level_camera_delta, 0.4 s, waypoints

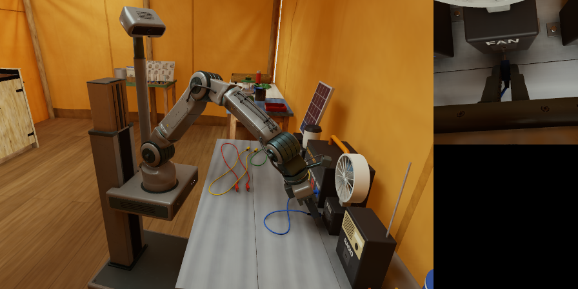R 294 461 638, 50 87 -5, -12 1 -99, 12. Base. Camera 511, 1 37 93, 100 -2 0

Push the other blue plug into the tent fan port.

R514500498500500500488 B500500500
